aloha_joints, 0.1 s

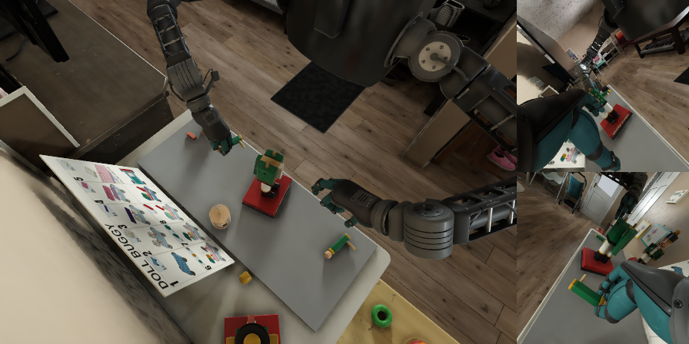R joints 69 59 -83 123 87 -46 -20, 418 -88 76, 4 8 -100, 20 98 8, 12, tips 15 33 124, 23 61 125, 6 60 125, -10 42 56. L joints 35 82 -33 115 131 -72 -74, 404 275 183, 7 -24 -97, 11 97 -23, 86, tips 15 3 124, 24 -97 125, 6 -97 126, -10 -40 66. Torso joints 304. Base. Camera 716 308 817, -36 -31 -88, -67 74 2
[0.609, 1.431, -0.572, 2.012, 2.280, -1.248, -1.287, 0.89, 0.015, 0.003, 0.124, 0.024, -0.097, 0.125, 0.006, -0.097, 0.126, -0.010, -0.040, 0.066, 1.206, 1.022, -1.451, 2.141, 1.519, -0.807, -0.352, 0.13, 0.015, 0.033, 0.124, 0.023, 0.061, 0.125, 0.006, 0.060, 0.125, -0.010, 0.042, 0.056, 0.304, 0.000, 0.000, 0.000]

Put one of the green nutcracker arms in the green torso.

[0.610, 1.430, -0.572, 2.012, 2.279, -1.250, -1.286, 0.90, 0.015, 0.004, 0.124, 0.024, -0.097, 0.125, 0.006, -0.097, 0.126, -0.010, -0.040, 0.066, 1.210, 1.048, -1.442, 2.275, 1.275, -0.771, -0.001, 0.01, 0.018, 0.058, 0.114, 0.022, 0.048, 0.121, 0.005, 0.047, 0.120, -0.010, 0.042, 0.056, 0.304, 0.000, 0.000, 0.000]
